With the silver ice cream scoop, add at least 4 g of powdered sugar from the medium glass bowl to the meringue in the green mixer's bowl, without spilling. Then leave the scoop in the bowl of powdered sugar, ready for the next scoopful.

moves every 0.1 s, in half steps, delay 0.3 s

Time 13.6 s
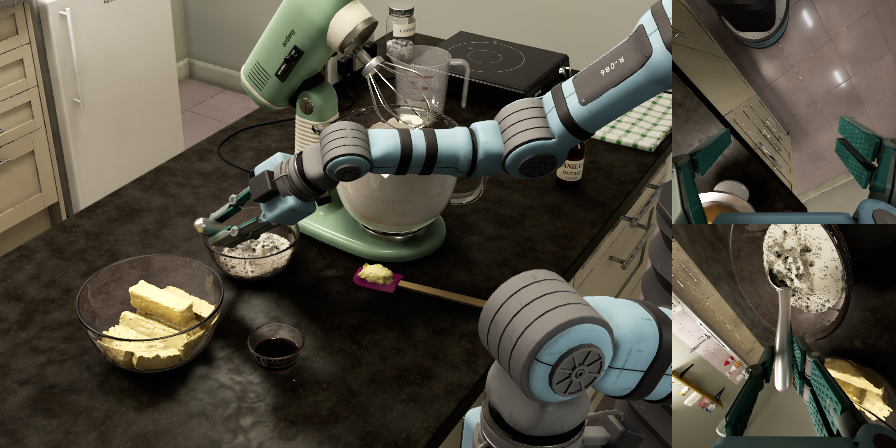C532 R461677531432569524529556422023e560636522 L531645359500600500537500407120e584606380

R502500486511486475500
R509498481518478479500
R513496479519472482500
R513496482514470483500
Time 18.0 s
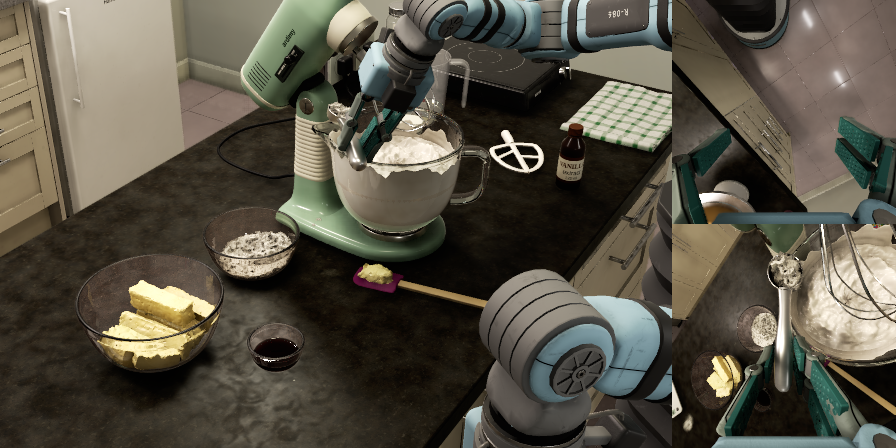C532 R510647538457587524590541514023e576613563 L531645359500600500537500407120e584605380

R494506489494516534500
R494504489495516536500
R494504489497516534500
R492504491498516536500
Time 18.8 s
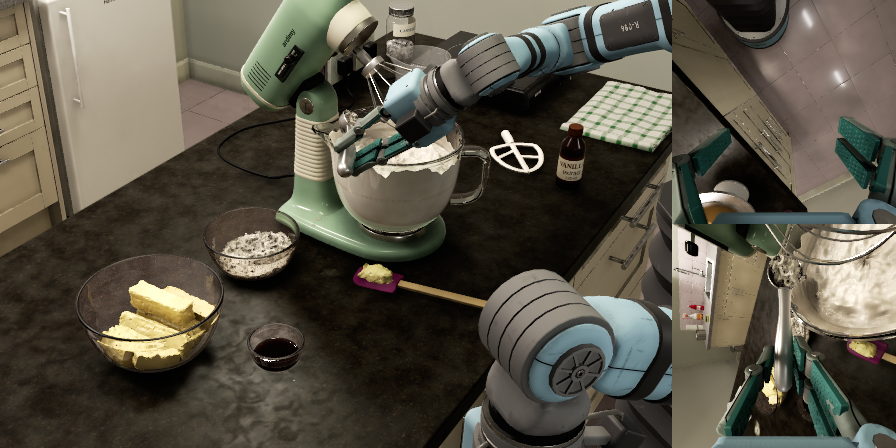C532 R507649535429562532564576494023e586624562 L531645359500600500537500407120e584606380

R507498498493510536500
R508498499491510537500
R508498499493510536500
R508500499494510537500
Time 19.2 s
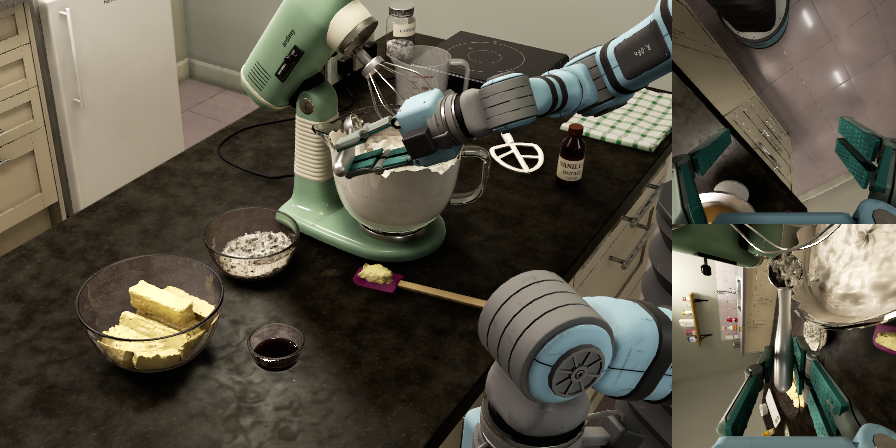C532 R508649534418544536542590486023e596635556 L531645359500600500537500407120e584606380

R508498499494510537500
R508498499496512539500
R508498499496512539500
R507498498497510537500
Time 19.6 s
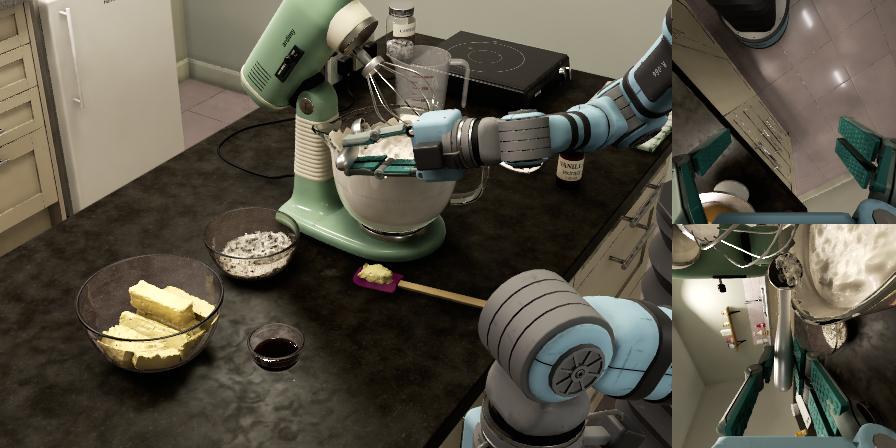C532 R509649534411524540516596479023e606644549 L531645359500600500537500407120e584606380

R504496498500508537500
R501498498501508538500
R500498497503508537500
R501498496503508537500
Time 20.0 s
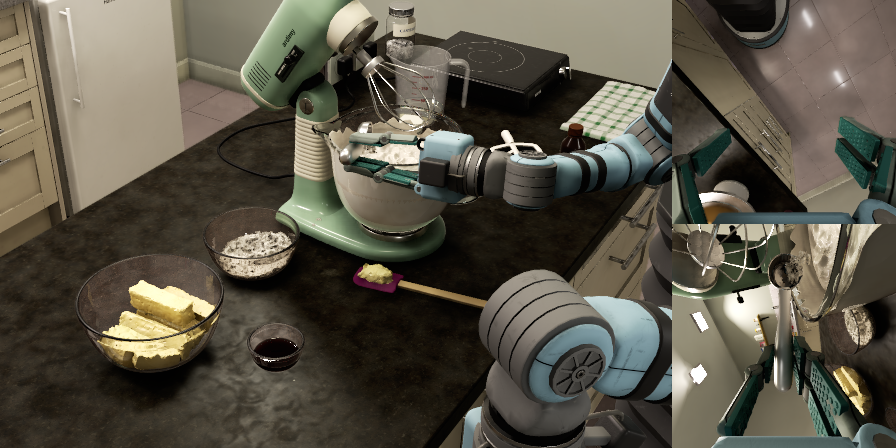C532 R510649534412498547485596477023e613651537 L531645359500600500537500407120e584606380

R501496496503508537500
R500496497501506538500
R500496497501506538500
R500496497501508533500
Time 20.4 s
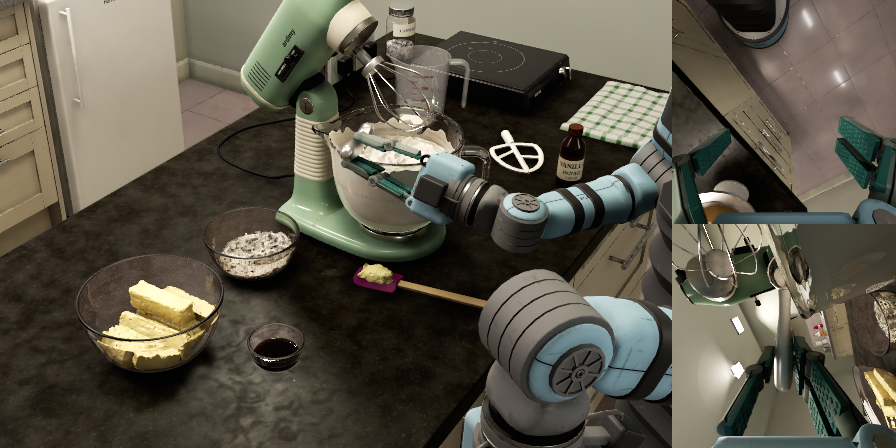C532 R510649533417477552462590480023e613655527 L531645359500600500537500407120e584606380

R500496497501508527500
R500498500499504520500
R500498500500502513500
hold
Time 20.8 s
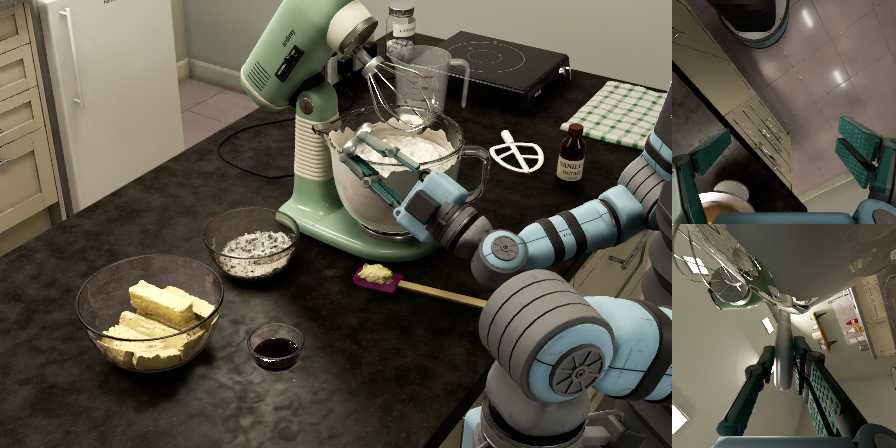C532 R510648533428458555441579483023e606657520 L531645359500600500537500407120e584606380

hold
hold
hold
R501500498502500501500
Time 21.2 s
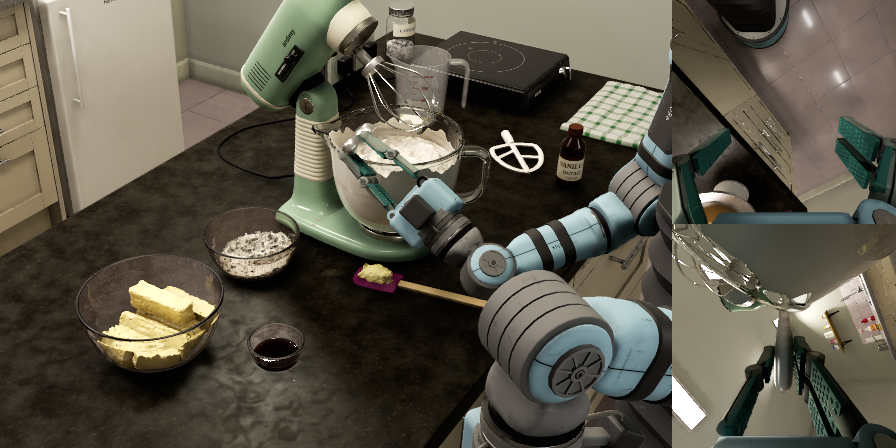C532 R510648533431454556436575483023e604657519 L531645359500600500537500407120e584606380

hold
hold
hold
hold
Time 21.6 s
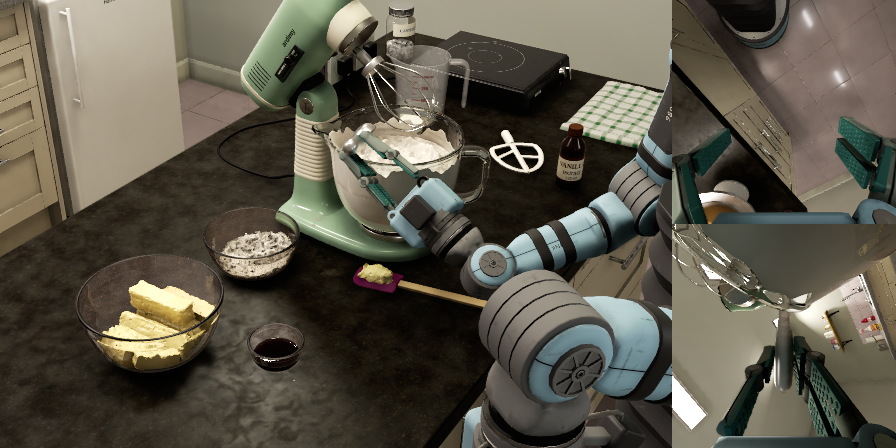C532 R510648532431453556436575484023e604657519 L531645359500600500537500407120e584606380

hold
hold
hold
hold
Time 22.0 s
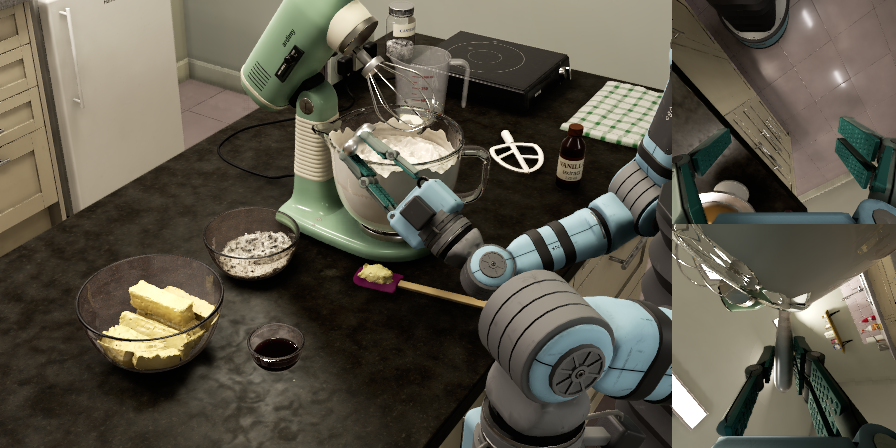C532 R510648532431453556436575484023e604657519 L531645359500600500537500407120e584606380

hold
hold
hold
hold
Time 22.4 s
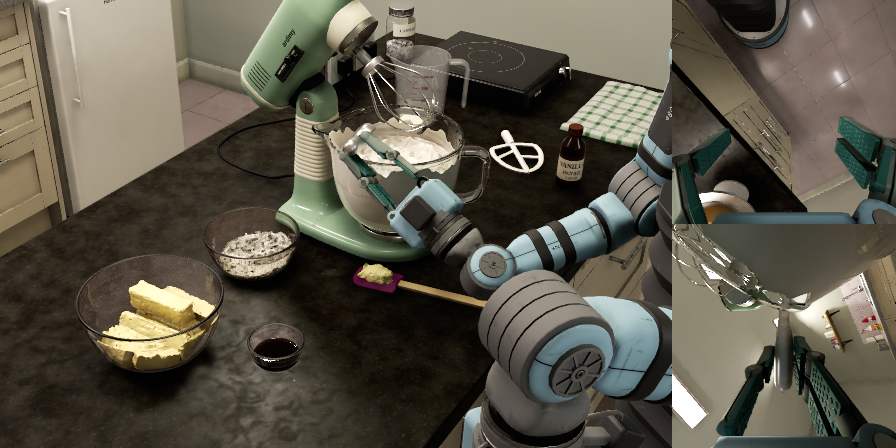C532 R510648532431453556436575484023e604657519 L531645359500600500537500407120e584606380

hold
hold
hold
hold
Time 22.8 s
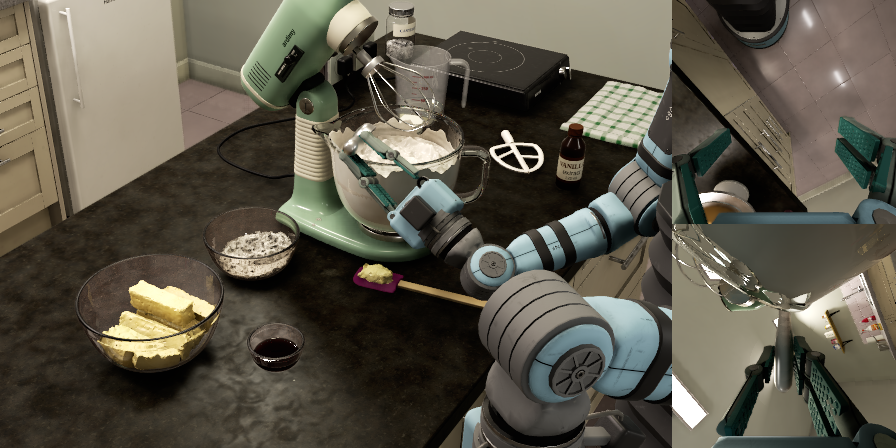C532 R510648532431453556436575484023e604657519 L531645359500600500537500407120e584606380

hold
hold
hold
hold
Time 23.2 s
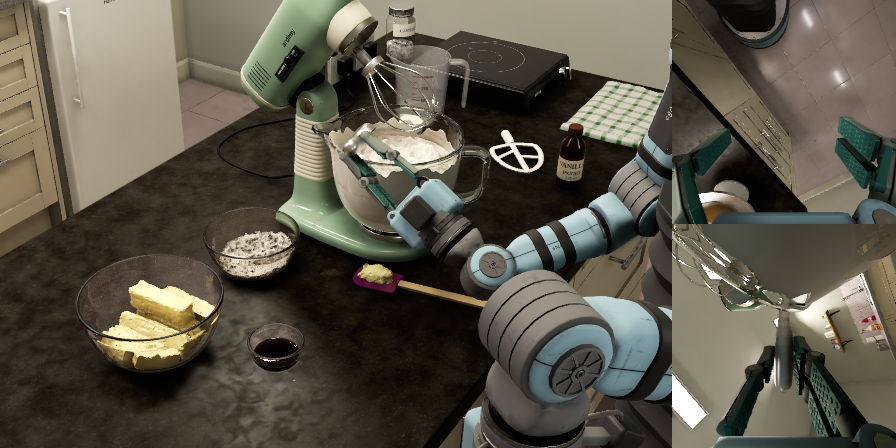C532 R510648532431453556436575484023e604657519 L531645359500600500537500407120e584606380

hold
hold
hold
hold
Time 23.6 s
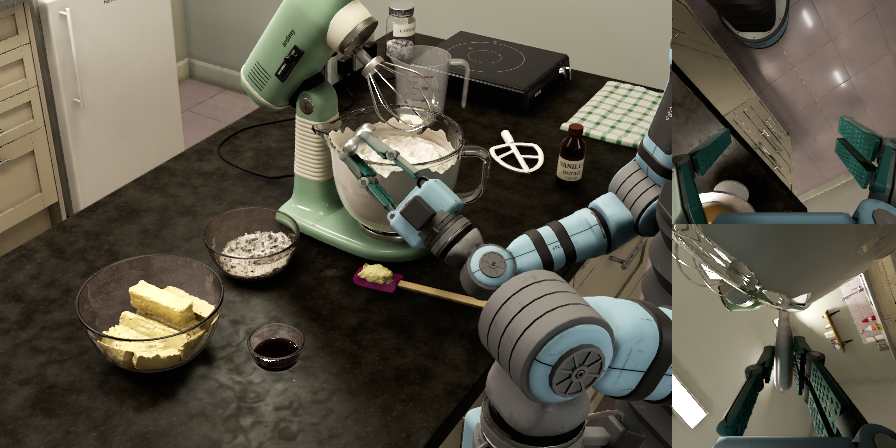C532 R510648532431453556436575484023e604657519 L531645359500600500537500407120e584606380

hold
hold
hold
hold
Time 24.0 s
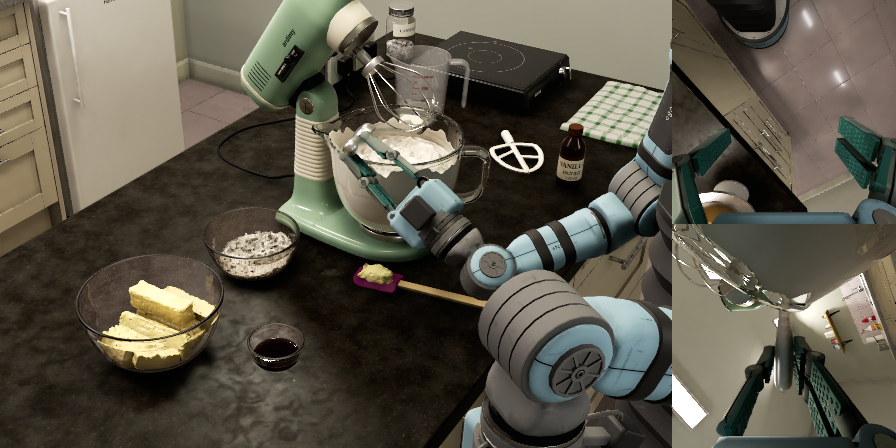C532 R510648532431453556436575484023e604657519 L531645359500600500537500407120e584606380

hold
hold
hold
hold
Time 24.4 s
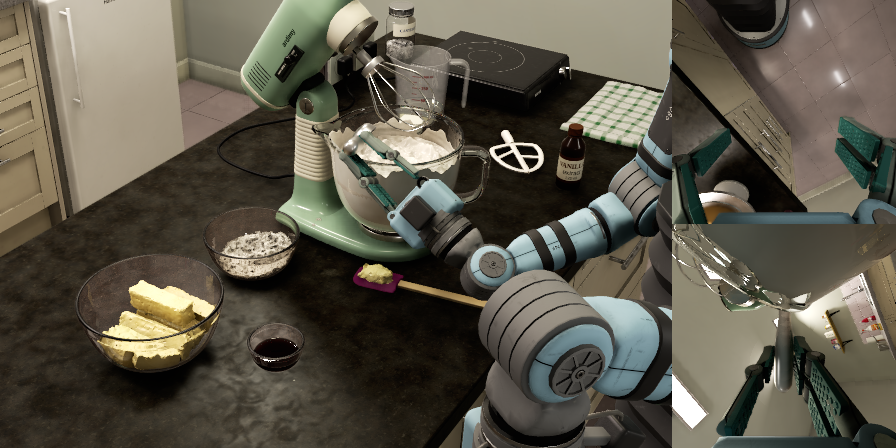C532 R510648532431453556436575484023e604657519 L531645359500600500537500407120e584606380

hold
hold
hold
R494496500500500497500
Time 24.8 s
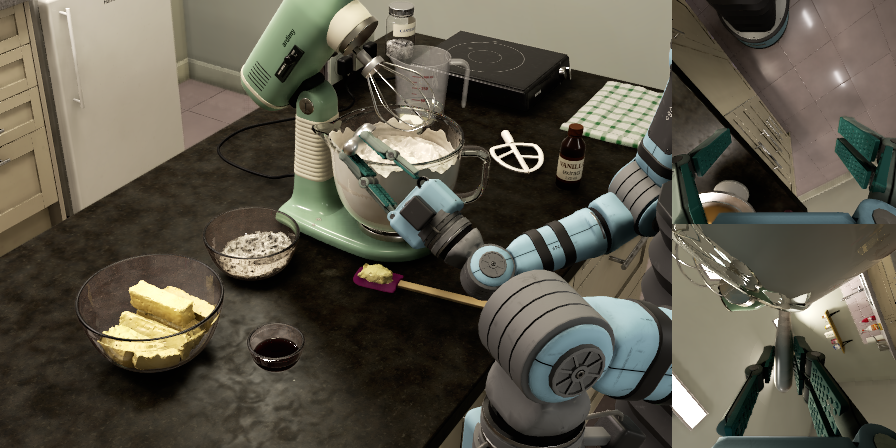C532 R510648532431453556436575484023e604657519 L531645359500600500537500407120e584606380

R489492501500502494500
R476482500499502486500
R464476498498504477500
R451472495496502470500
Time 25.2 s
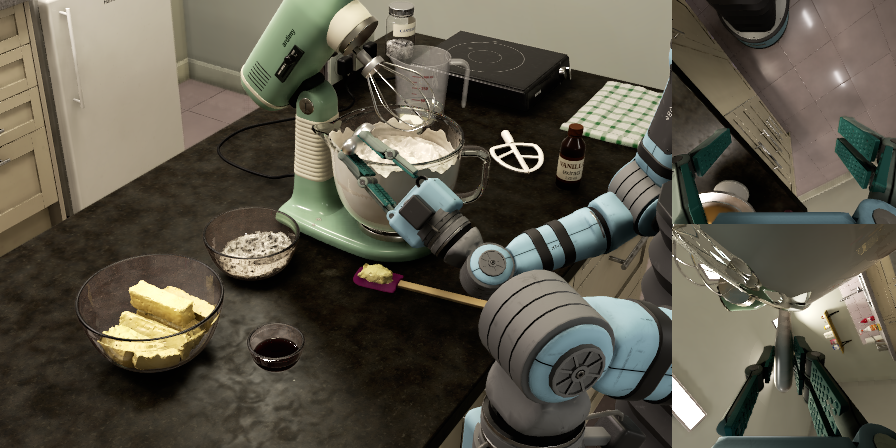C532 R509647533431455556438577484023e604657519 L531645359500600500537500407120e584606380

R446474495495502469500
R440482496492498467500
R436494495489496464500
R437510493486492467500
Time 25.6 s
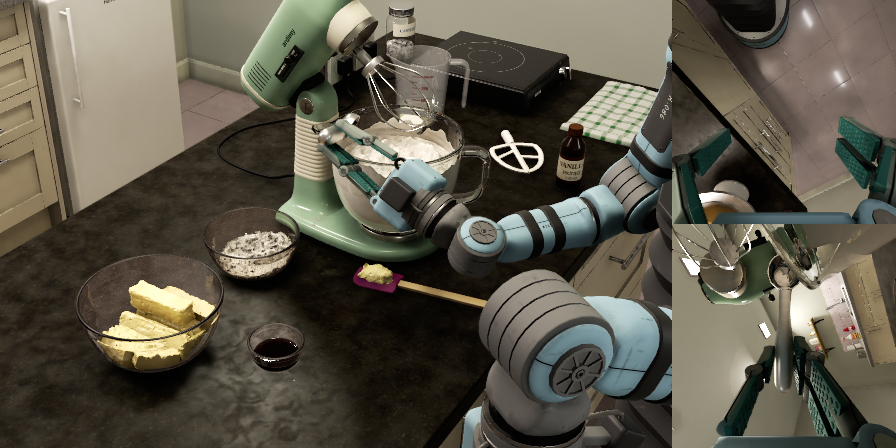C532 R500642532425470559452586483023e599656520 L531645359500600500537500407120e584606380

R437522493484488470500
R443532493480486475500
R444540491476484476500
R447546488473482482500
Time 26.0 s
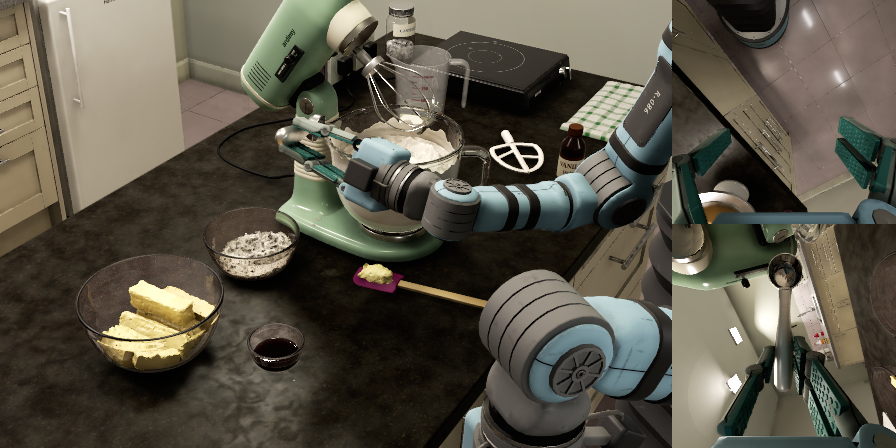C532 R487644531418493557473592473023e590654520 L531645359500600500537500407120e584606380

R450548488472480486500
R452546488471478491500
R455544488471478494500
R462538489473480495500
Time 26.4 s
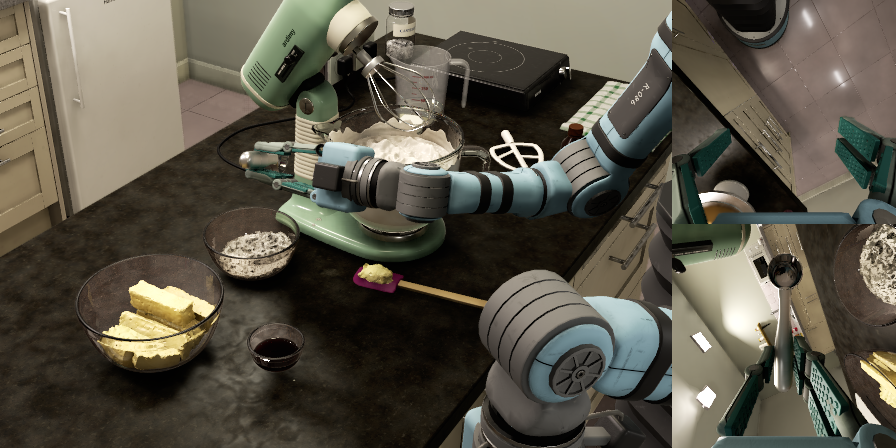C532 R474654529412514545490587452023e582651522 L531645359500600500537500407120e584606380

R471532491477482496500
R480522493484488497500
R487514497490492499500
hold
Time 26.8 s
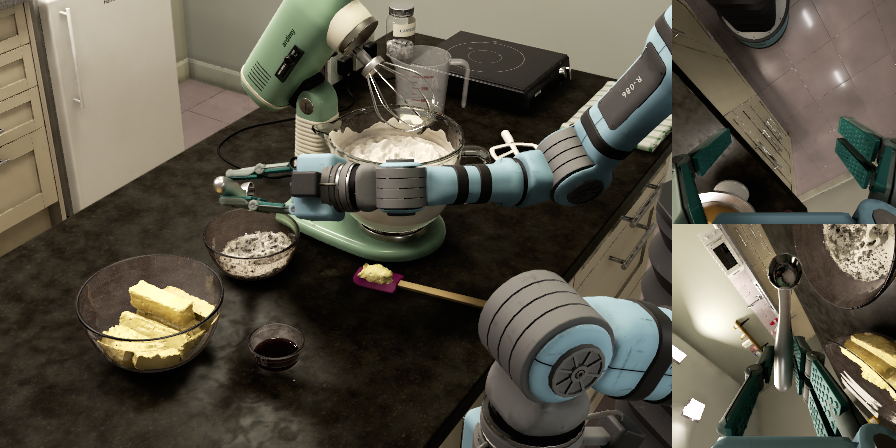C532 R467660527408522531498579438023e578648524 L531645359500600500537500407120e584606380

R500502500
hold
hold
R503506503499500504500
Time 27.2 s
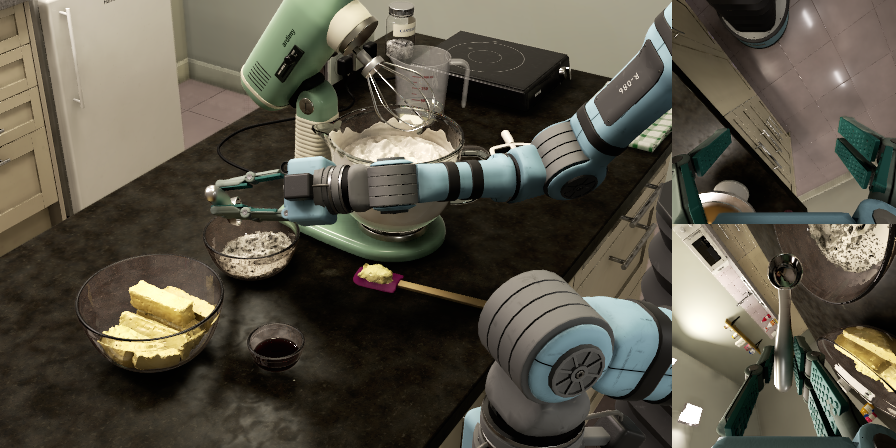C532 R465662526407524527501576435023e577647525 L531645359500600500537500407120e584606380

R506514502498500511500
R512528505494500522500
R519538506489500528500
R523542507485498524500
R523540507483498517500
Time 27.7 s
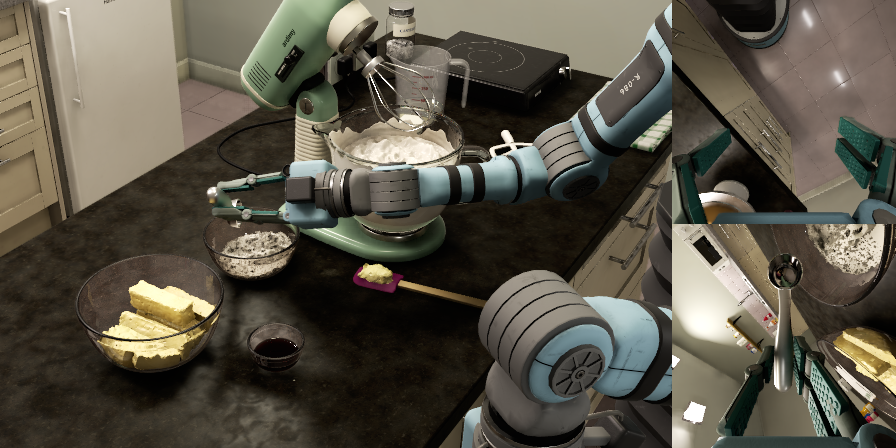C532 R466664527406519527497575434023e579649525 L531645359500600500537500407120e584606380

R518526507486500501500
R512518508488500487500
R505506507493500475500
R500500503496500468500
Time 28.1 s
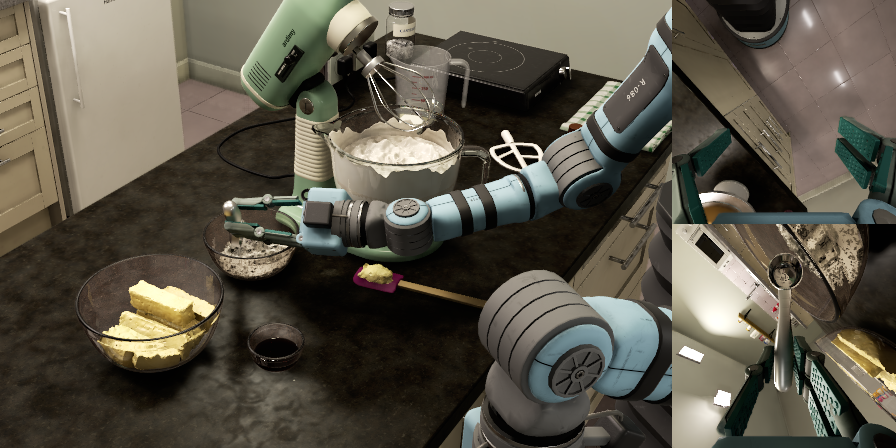C532 R470673528403509524487566426023e583650524 L531645359500600500537500407120e584606380

R496500499497500463500
R490502496497500463500
R483504498499500462500
R482506500499500462500
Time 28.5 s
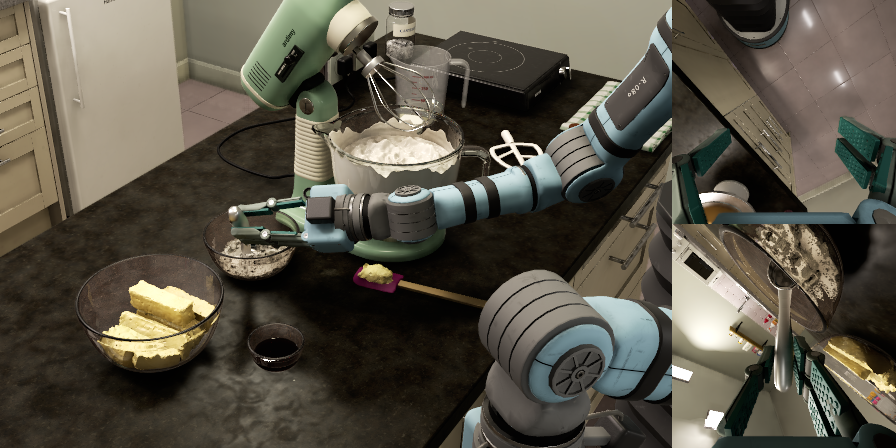C532 R471674529408530524500564423023e582649528 L531645359500600500537500407120e584606380

R482504503496500462500
R482502503493500462500
R483504504493502462500
R483506504494502461500
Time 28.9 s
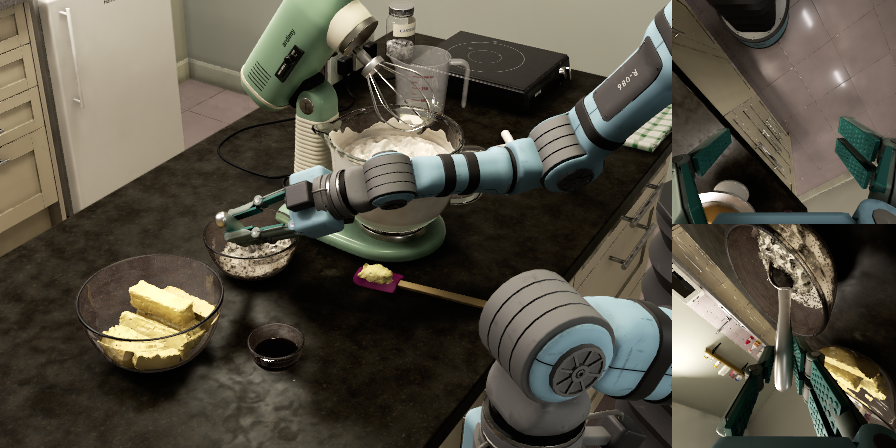C532 R467675529417550524515561422023e573644527 L531645359500600500537500407120e584606380

R482506503496502462500
R483506501496502462500
R490504496500498466500
R495502490505492470500
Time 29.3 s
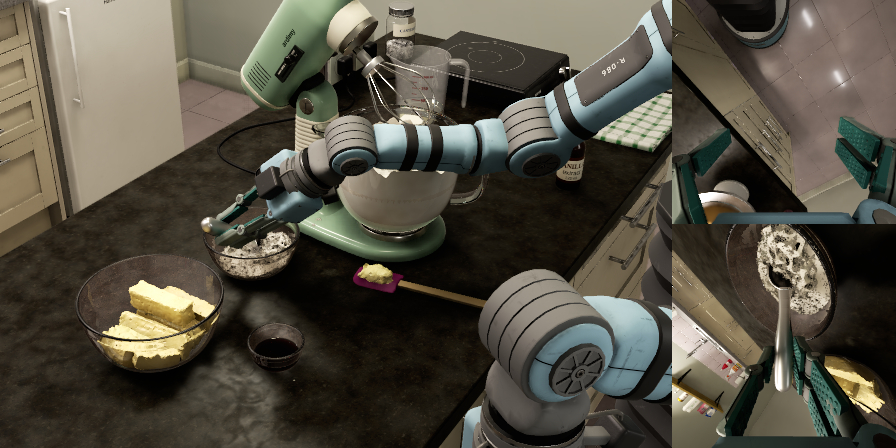C532 R463677530436574521531550419023e560635523 L531645359500600500537500407120e584606380

R503500484512484476500
R509498481519478482500
R514500478520472483500
R513498479516470482500
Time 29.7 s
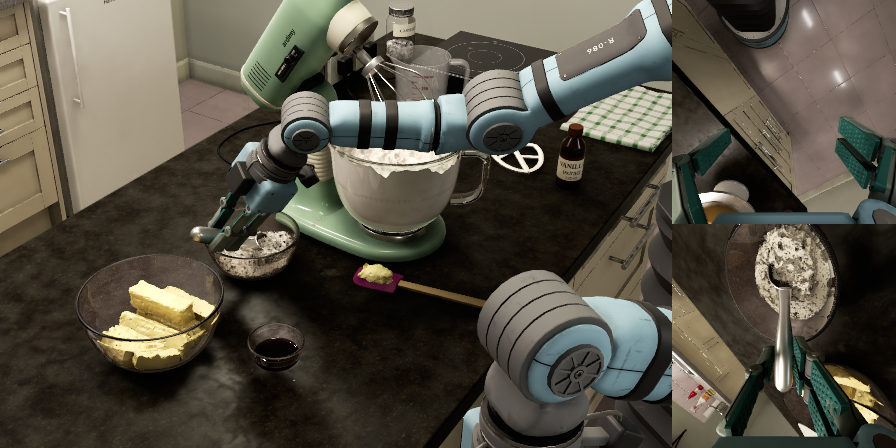C532 R461678529452586521546544423023e549623516 L531645359500600500537500407120e584606380

R514496481511468481500
R514496483509468481500
R517496486506468481500
R519494487507468480500
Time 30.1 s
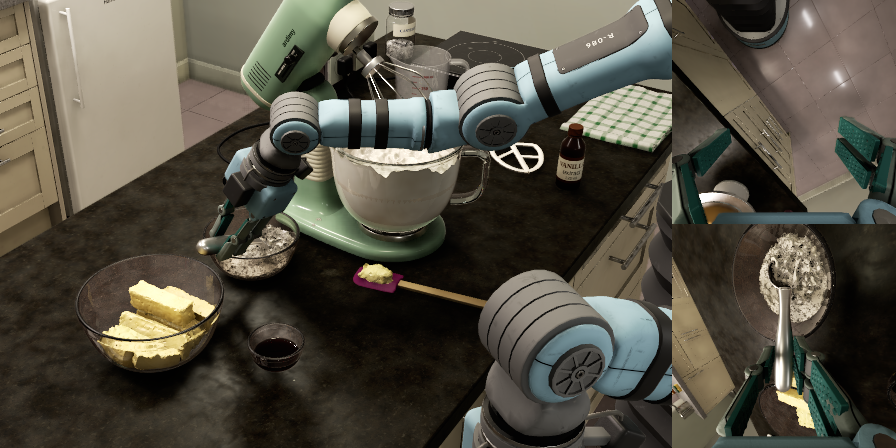C532 R464678525458588522564546438023e548622512 L531645359500600500537500407120e584606380

R518494489509468481500
R518496489509468481500
R521496491509470481500
R522496493511470481500
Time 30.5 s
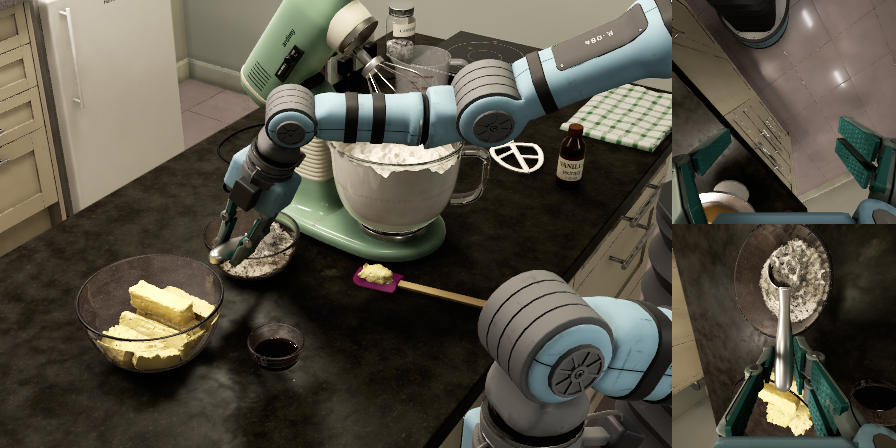C532 R467677522466592518582539457023e547620512 L531645359500600500537500407120e584606380

R521496494513470482500
R522496496513470482500
R522494496514472483500
R524496497514472483500
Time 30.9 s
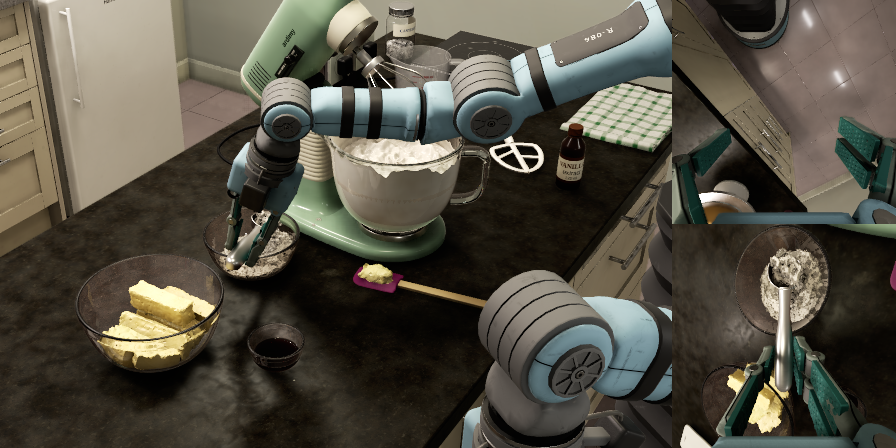C532 R471676520474595518593529480023e546619511 L531645359500600500537500407120e584606380

R523496498516472485500
R520496501515474486500
R514496502512480489500
R511498502508488494500
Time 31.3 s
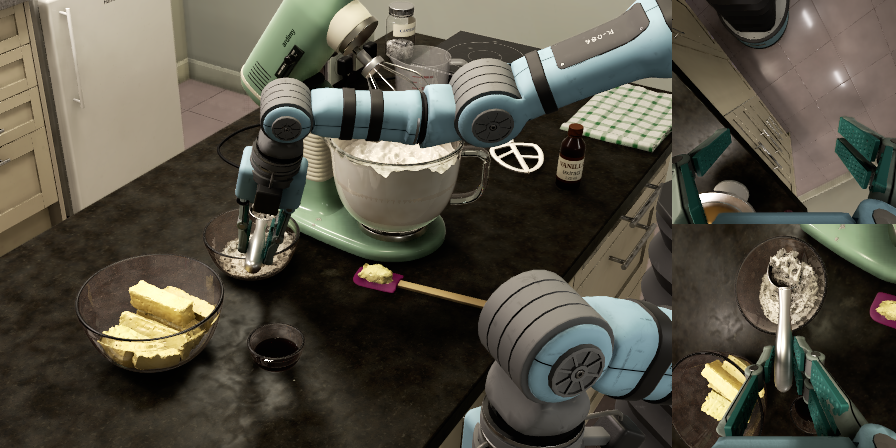C532 R475676519481596523598519502023e547620509 L531645359500600500537500407120e584606380

hold
R503500500501498498500
hold
hold
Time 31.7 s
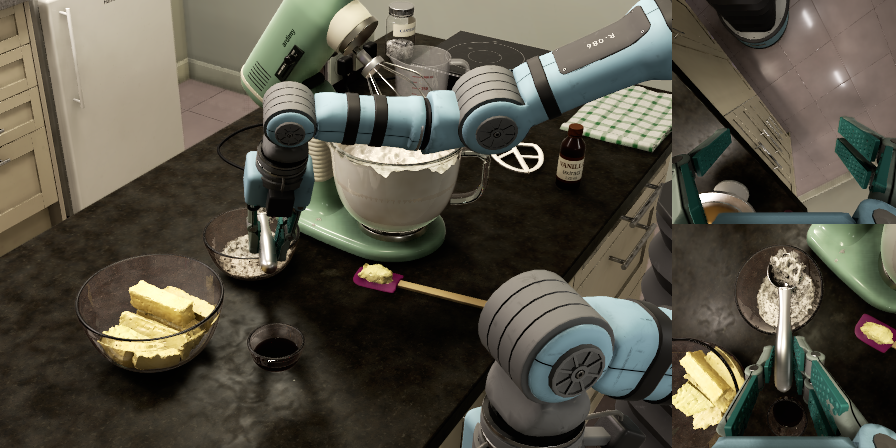C532 R478675520484595528598512516023e548622508 L531645359500600500537500407120e584606380

hold
hold
hold
R506492505
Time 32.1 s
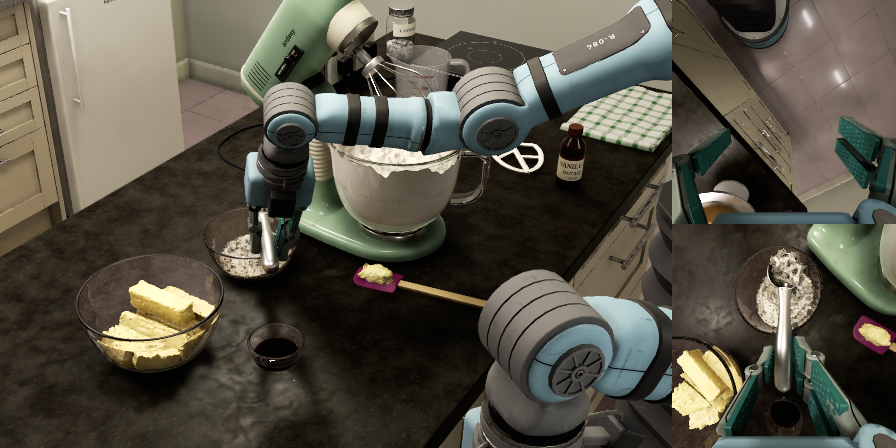C532 R478675520484595528598511516023e547622508 L531645359500600500537500407120e584606380

R511484512500498503500
R522468524498494506500
R531454537496490507500
R542442547495488509500
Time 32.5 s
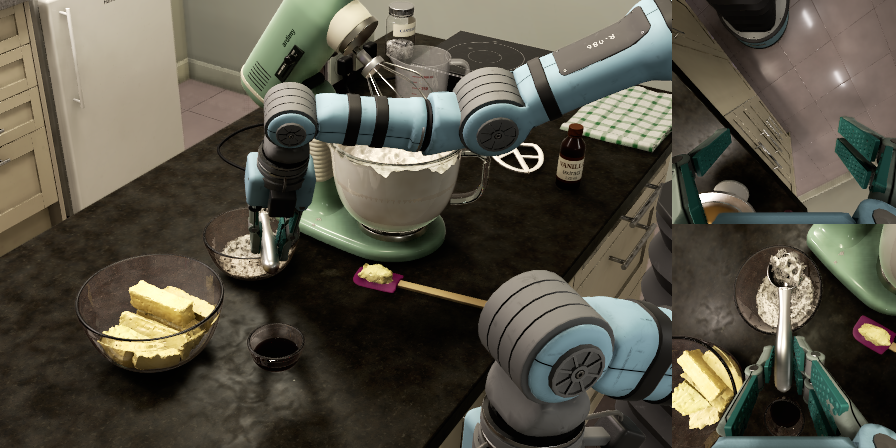C532 R479674520484595528598512516023e549624510 L531645359500600500537500407120e584606380

R548432555493486508500
R552430556493486508500
R554432554495490506500
R561442542498496506500
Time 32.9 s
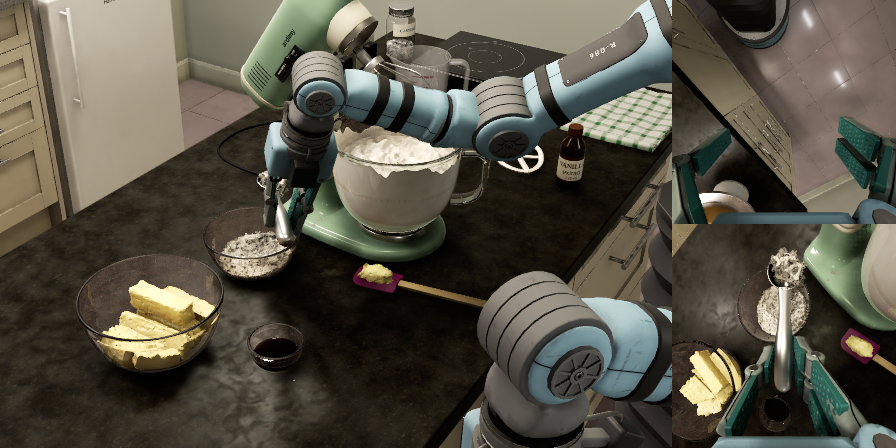C532 R485665527475594524595519523023e557630526 L531645359500600500537500407120e584605380

R569448533499504507500
R572460520501510508500
R570470511499516510500
R551484502498518514500
